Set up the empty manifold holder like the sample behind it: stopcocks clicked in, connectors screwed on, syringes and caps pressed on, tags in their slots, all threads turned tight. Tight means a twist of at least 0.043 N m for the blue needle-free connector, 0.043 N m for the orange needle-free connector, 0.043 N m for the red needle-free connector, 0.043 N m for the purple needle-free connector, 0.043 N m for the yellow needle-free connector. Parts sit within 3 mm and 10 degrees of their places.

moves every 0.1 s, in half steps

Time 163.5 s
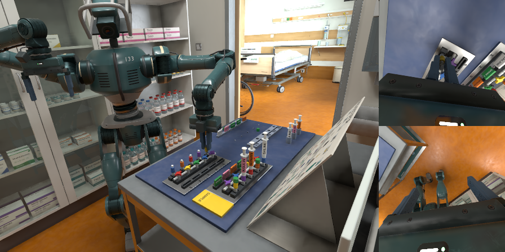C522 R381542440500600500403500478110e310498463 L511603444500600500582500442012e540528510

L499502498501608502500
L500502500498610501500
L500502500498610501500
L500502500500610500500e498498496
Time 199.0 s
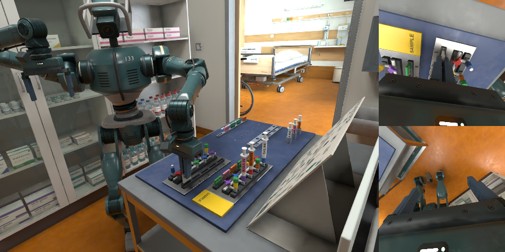C522 R381542440500600500403500478110e310498463 L492604401501600500428500569004e506532473

hold
hold
hold
L498502501494500506500
L498506501489500510500
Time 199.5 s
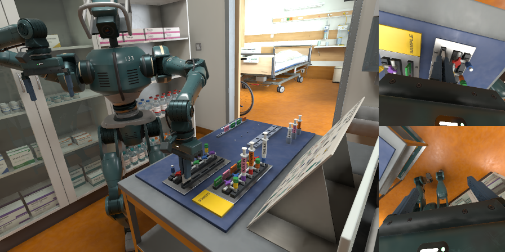C522 R381542440500600500403500478110e310498463 L492604401500600500428500570004e507532473

L500508500491500509500
L500510500496500505500
L502508499
L504506500
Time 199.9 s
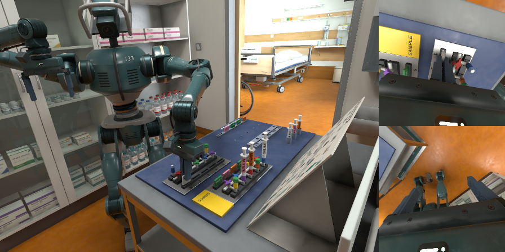C522 R381542440500600500403500478110e310498463 L492606401495600495428500570004e510533475

L503506501502500499500
L500508500504500495500
L497512499507500492500
L497514499509500491500
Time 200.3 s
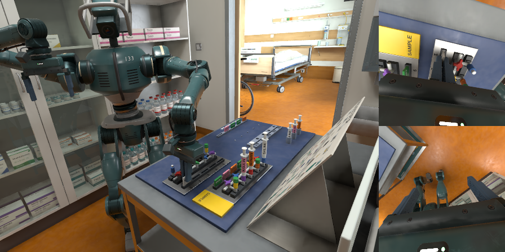C522 R381542440500600500403500478110e310498463 L492607401498600498428500570004e508534474

L499510498
hold
hold
hold
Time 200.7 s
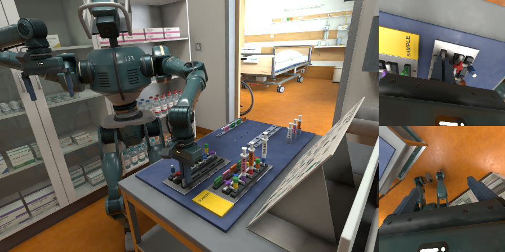C522 R381542440500600500403500478110e310498463 L492608401500600500428500570004e505535472

L500502500500500500510
hold
hold
hold
hold
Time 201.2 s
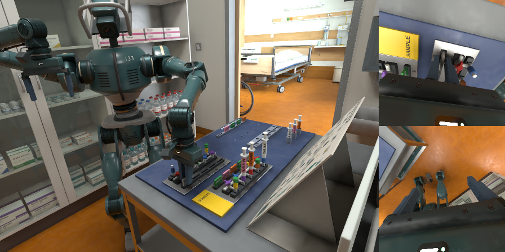C522 R381542440500600500403500478110e310498463 L492609401500600500428500570014e505535472

L500494500
L500486500
L501470502
L505456509
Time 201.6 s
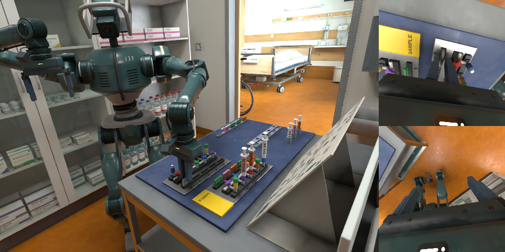C522 R381542440500600500403500478110e310498463 L492604401500600500428500570014e506533473

L517450532
L532452560
L547460588
L555470604500500500503
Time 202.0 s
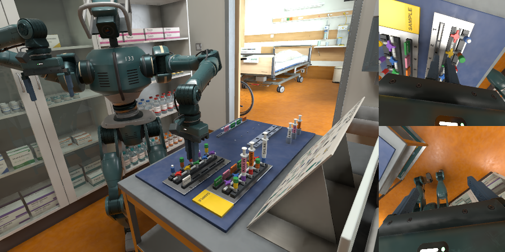C522 R381542440500600500403500478110e310498463 L499595416500600500428500570014e520525483

L559480611
L559486616
L559492616
L561494615
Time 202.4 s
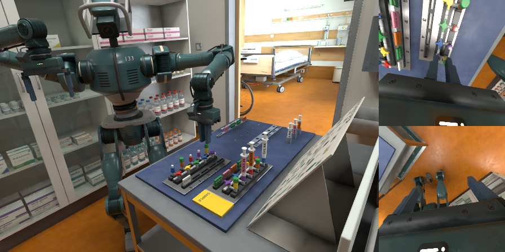C522 R381542440500600500403500478110e310498463 L510592437500600499428500570017e538522505

L561498615e546502614
L559500616
L559500616
L559502616502498499500
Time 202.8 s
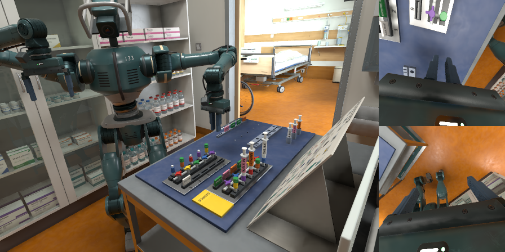C522 R381542440500600500403500478110e310498463 L522591461500600499428500569017e546525532

L559504616
L559504616
L560506613
L559510611e467540621
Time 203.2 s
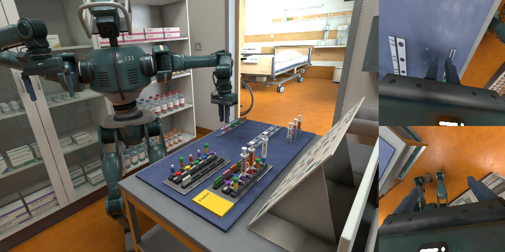C522 R381542440500600500403500478110e310498463 L534592486500600499427500569017e544532560

L556514611e457540615
L553518605e451536600
L547524593
L540530576
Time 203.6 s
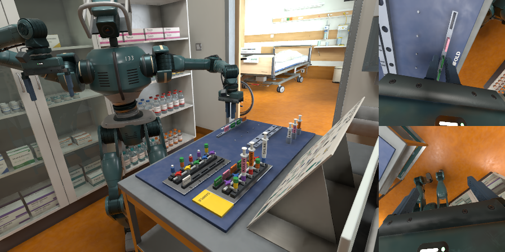C522 R381542440500600500403500478110e310498463 L546597510500600500428500569017e534539582

L527532551
L515532528
L507524512
L503514505
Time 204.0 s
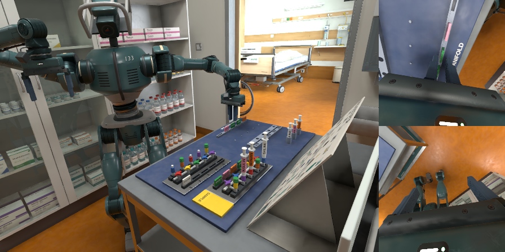C522 R381542440500600500403500478110e310498463 L549602516500600500428500569017e530540588

L500506500
hold
hold
hold
hold
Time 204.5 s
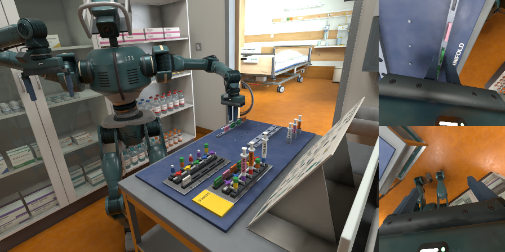C522 R381542440500600500403500478110e310498463 L549603516500600500428500569017e530540588

L500510500
L500520500501498502500e501508497
L501526502
L501528502
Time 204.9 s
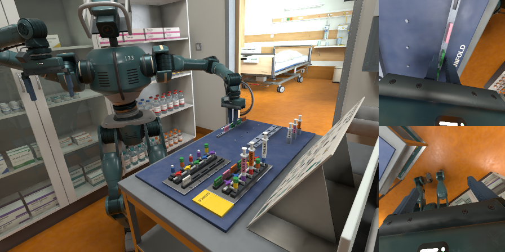C522 R381542440500600500403500478110e310498463 L549607516499600501427499568017e531541587

L500522500
L500514500
L500508500
L500504500
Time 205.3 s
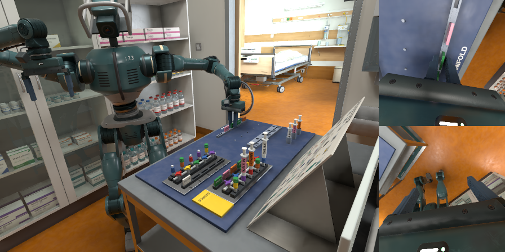C522 R381542440500600500403500478110e310498463 L549610516499600501427499568017e531540587

hold
hold
L500500500500500500483
hold
hold
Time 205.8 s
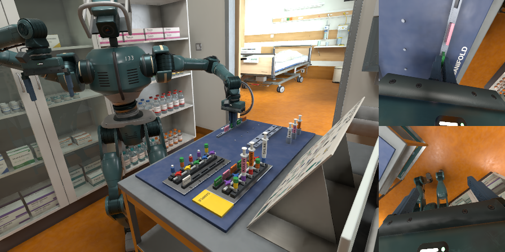C522 R381542440500600500403500478110e310498463 L549610516500600501427499568005e531540586

hold
hold
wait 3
L500494500
L500484500
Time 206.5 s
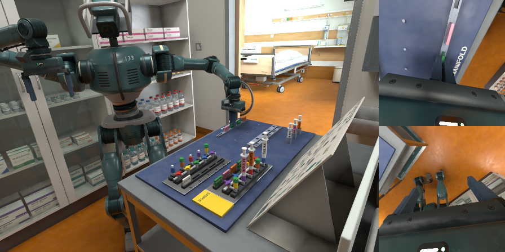C522 R381542440500600500403500478110e310498463 L549609516500600501427499568004e531540587

L499466498500506500500
L495450491500514500500
L484438470500528500500e513500482
L472434442500546500500
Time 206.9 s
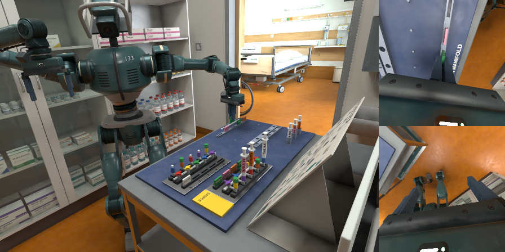C522 R381542440500600500403500478110e310498463 L548600513500600500435499576004e532540586

L461442412500566500500
L450456393500580500500
L445470387500590500500
L445480387500594500500
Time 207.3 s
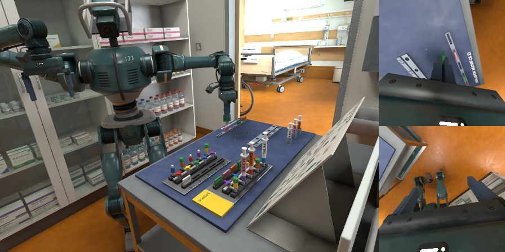C522 R381542440500600500403500478110e310498463 L538590492500600501485499599004e542534566

L448488389498596501500
L450492393498598501500
L452496396498598501500e505470384
L450498397500598500500e497466386
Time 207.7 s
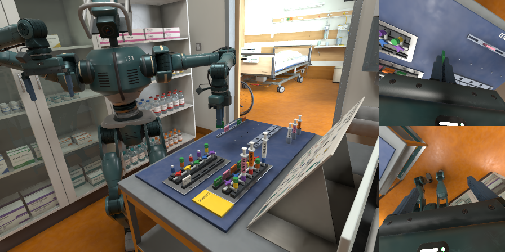C522 R381542440500600500403500478110e310498463 L526588466500600501561499579004e547527541

L453498398500598500500
L450500397498600501500
L451504395498600501500
L450508393498598501500
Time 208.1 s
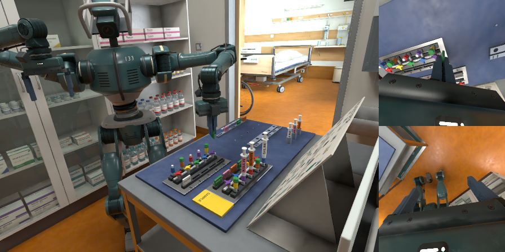C522 R381542440500600500403500478110e310498463 L516589444500600501598500518004e542522516

L447512390498596501500
L447514390498592501500e440500396
L451520395498582501500
L457526405499568498500
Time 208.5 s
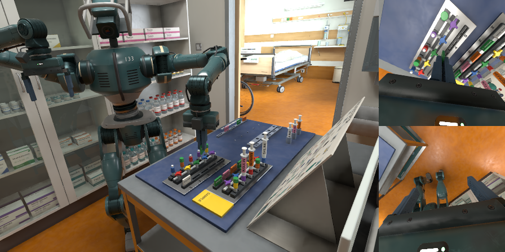C522 R381542440500600500403500478110e310498463 L507592424499600501592501462004e530523493

L463534422497556499500
L472540438498542501500
L484542461498530501500
L493540479500520500500
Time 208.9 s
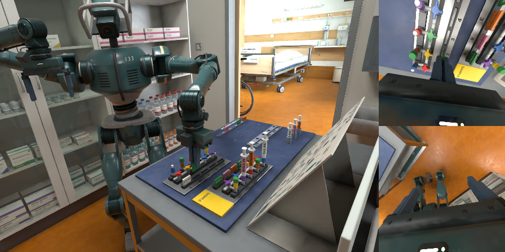C522 R381542440500600500403500478110e310498463 L500601410500600501573501432004e518529481

L500528491499510498500
L501516497
hold
hold
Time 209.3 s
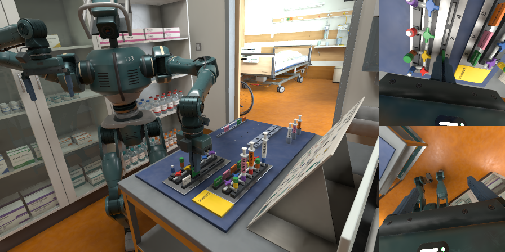C522 R381542440500600500403500478110e310498463 L500604409500600500572500430004e517531480

hold
hold
L500504500506500494500
L500508500511500490500
L497510499509500491500
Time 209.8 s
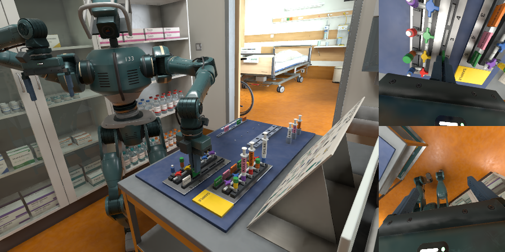C522 R381542440500600500403500478110e310498463 L500605409504600504572500430004e514532478

L499510498
L497508499
L496504500
L496504500497500504500
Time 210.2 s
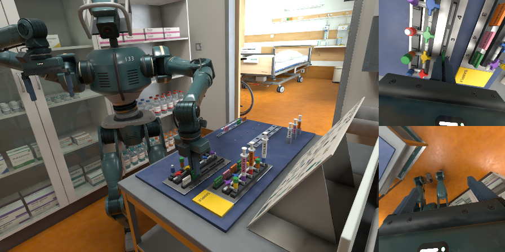C522 R381542440500600500403500478110e310498463 L499606409506600506572500430004e512533477

L500508500494500506500
L503512501493500508500
L503514501493500508500
hold
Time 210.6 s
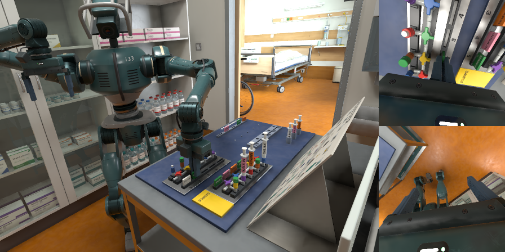C522 R381542440500600500403500478110e310498463 L500608409501600501572500430004e516534479

hold
L500502500
hold
L500502500500500500510
hold
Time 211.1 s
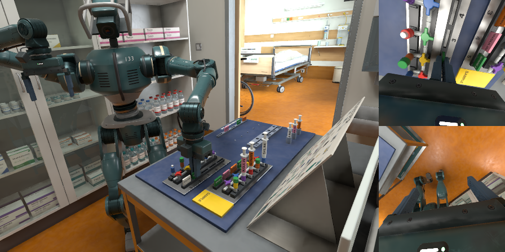C522 R381542440500600500403500478110e310498463 L500609409500600500572500430008e516534479

hold
hold
hold
L500494500
L501486502
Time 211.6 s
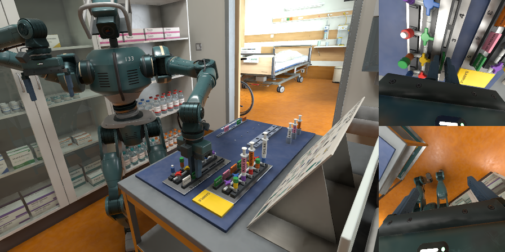C522 R381542440500600500403500478110e310498463 L500608409500600500572500430014e516534479

L502470504
L506456511
L520448534
L536452565
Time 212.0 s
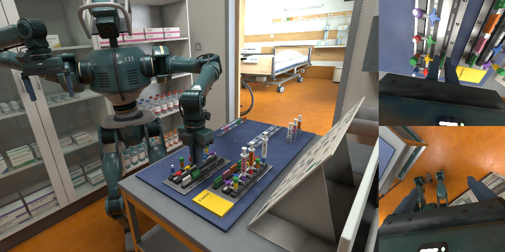C522 R381542439500600500403500478110e310498463 L501600412500600500572500430014e521529483

L552462590
L559472603500500500503
L563480611
L562486614e561490612
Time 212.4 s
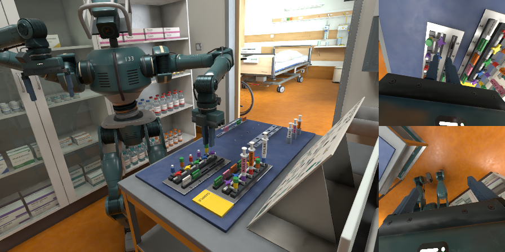C522 R381542440500600500403500478110e310498463 L513593433500600499572499430017e537525503

L565492615e551492618
L564496613e540504619
L562498614
L563496616
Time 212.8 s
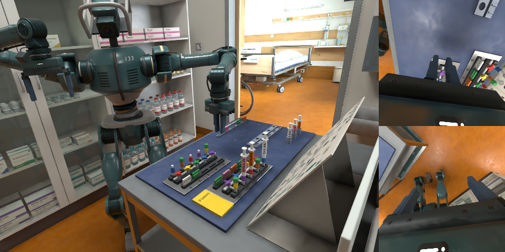C522 R381542440500600500403500478110e310498463 L526592457500600499572500430017e546526529

L563498616
L564500613
L564502613503498501500
L561502612
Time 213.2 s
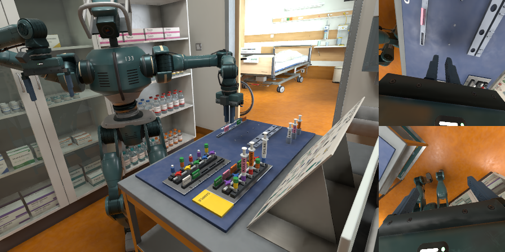C522 R381542440500600500403500478110e310498463 L541591485500600500572500431017e545531557

L562504614
L562506614e458532604
L561508612
L562510610
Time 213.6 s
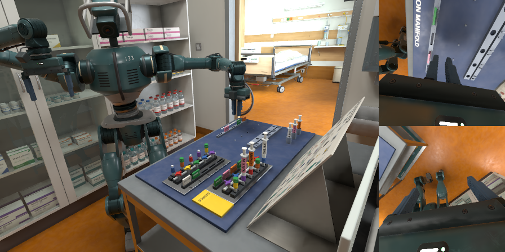C522 R381542440500600500403500478110e310498463 L554593509500600500572500431017e536537579

L563514611
L559518607e453512561
L551522593e461512546
L542526575e469512532
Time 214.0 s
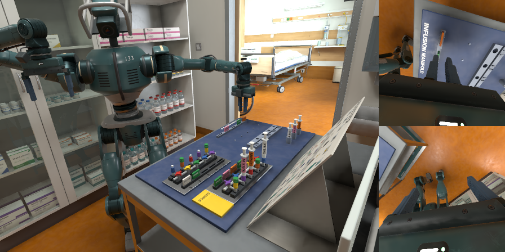C522 R381542440500600500403500478110e310498463 L565597531500600500572500431017e526540593

L529530550
L519532531
L507526514
L502514504
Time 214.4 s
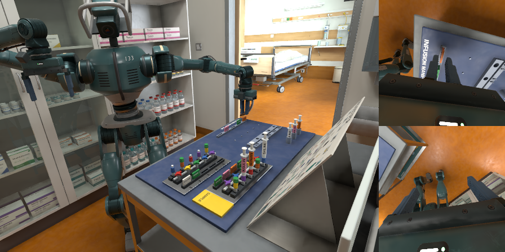C522 R381542440500600500403500478110e310498463 L569602537500600501572501431017e524541595

hold
hold
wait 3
L499502498
hold
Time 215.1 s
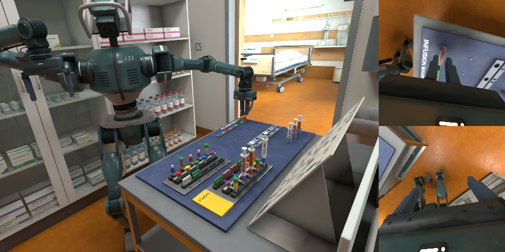C522 R381542440500600500403500478110e310498463 L569603536500600501572501431017e524541595

hold
hold
L500508500500498500500
L500520500
L500526500
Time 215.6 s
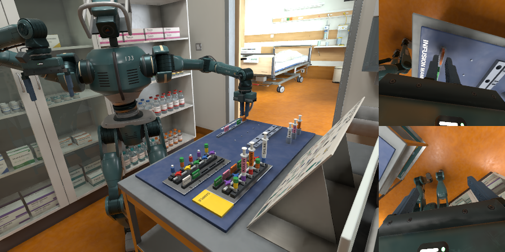C522 R381542440500600500403500478110e310498463 L568606536500600501573501432017e524541595

L500528500
L500522500
L500514500
L500508500
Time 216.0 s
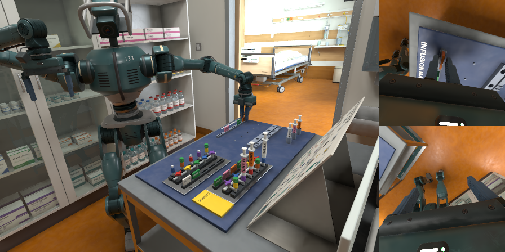C522 R381542440500600500403500478110e310498463 L569610536500600501573501432017e524541595

hold
hold
L500500500500500500483
hold
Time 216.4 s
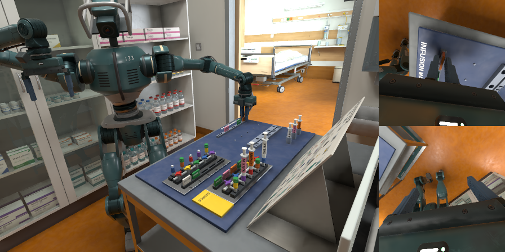C522 R381542440500600500403500478110e310498463 L569610536500600501573501432014e524541594

hold
hold
hold
hold
L500494500e496510502
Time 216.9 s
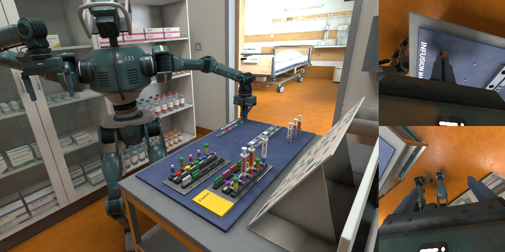C522 R381542440500600500403500478110e310498463 L568610536500600501573501432004e524541594

L500486500e498504501
L499468498500496500500e497498504
L496454493500490500500e499494503
L485442472500478500500e506496494
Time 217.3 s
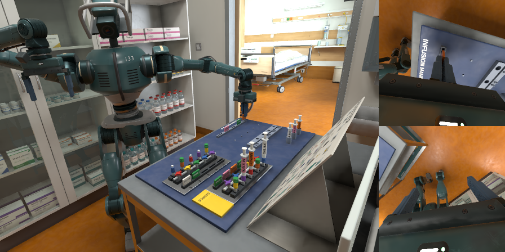C522 R381542440500600500403500478110e310498463 L568604536500600501575500434004e524541595

L472436447500464500500e517496482
L457442419500448500500e534494462
L448456401500436500500e544492447
L444470394500428500500e550486433
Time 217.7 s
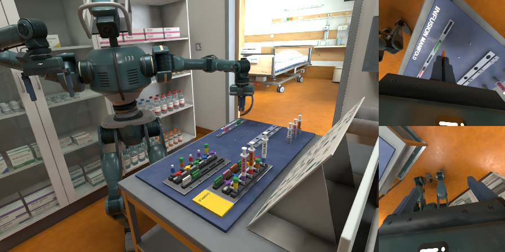C522 R381542440500600500403500478110e310498463 L560592520500600501593500464004e530540588

L442478390500420500500e552480423
L441486389500414500500e551478412
L440490387498408501500e546476403
L443492388497404499500
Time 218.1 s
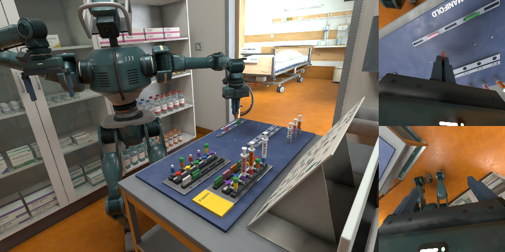C522 R381542440500600500403500478110e310498463 L548588496500600501597500525004e541535570

L444496389497404499500
L442498390500404500500
L442500390500402500500
L441502389497402499500
